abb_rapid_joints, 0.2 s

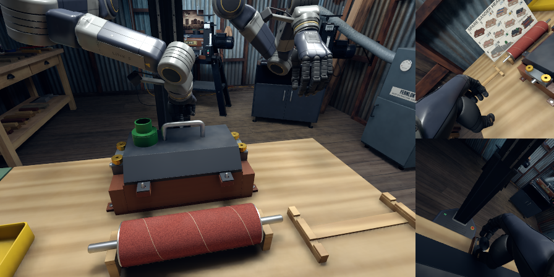R joints 8 80 -106 78 119 -83 -108, 329 4 105, 1 -2 -100, -99 13 -1, 27, tips 16 26 124, 24 68 125, 6 69 125, -10 43 56, -22 42 51. L joints 84 51 -64 120 57 -91 7, 417 326 236, 0 0 -100, -99 13 0, 37, tips 14 -21 124, 21 -73 125, 4 -73 125, -12 -74 122, -28 -76 109. Torso joints 677. Base. Camera 931 -14 397, -86 16 -48, 18 98 0
T_ROB_R: MoveAbsJ [8.4,80.1,-105.9,78.3,119.0,-82.7,-108.0], vmax, fine, tool0;
T_ROB_R: g_MoveTo 27.2;
T_ROB_R: Set_thumb [16.1,26.3,124.0];
T_ROB_R: Set_index [23.9,68.3,125.1];
T_ROB_R: Set_middle [6.0,68.7,124.8];
T_ROB_R: Set_ring [-10.4,43.2,56.2];
T_ROB_R: Set_little [-21.9,41.6,51.2];
T_ROB_L: MoveAbsJ [83.9,51.4,-63.6,120.0,56.8,-90.9,7.4], vmax, fine, tool0;
T_ROB_L: g_MoveTo 37.4;
T_ROB_L: Set_thumb [14.4,-20.8,124.1];
T_ROB_L: Set_index [20.9,-73.1,125.5];
T_ROB_L: Set_middle [4.1,-73.3,125.3];
T_ROB_L: Set_ring [-12.4,-73.9,121.7];
T_ROB_L: Set_little [-27.5,-75.8,109.2];
Set_torso [677.2];
Set_base [0.0,0.0,0.0];

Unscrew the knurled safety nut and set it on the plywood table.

T_ROB_R: MoveAbsJ [19.3,80.1,-107.1,87.9,118.4,-66.6,-87.2], vmax, fine, tool0;
T_ROB_R: g_MoveTo 25.7;
T_ROB_R: Set_thumb [16.5,28.0,124.0];
T_ROB_R: Set_index [22.9,67.3,125.1];
T_ROB_R: Set_middle [6.0,68.9,124.8];
T_ROB_R: Set_ring [-10.7,42.7,55.6];
T_ROB_R: Set_little [-21.3,41.1,51.2];
T_ROB_L: MoveAbsJ [84.1,51.4,-63.7,120.0,56.8,-90.8,7.3], vmax, fine, tool0;
T_ROB_L: Set_thumb [14.6,-20.4,124.2];
T_ROB_L: Set_index [20.9,-73.3,125.5];
T_ROB_L: Set_middle [4.1,-73.6,125.2];
T_ROB_L: Set_ring [-12.4,-73.8,121.7];
T_ROB_L: Set_little [-27.5,-75.6,109.2];
Set_base [0.0,0.1,0.0];
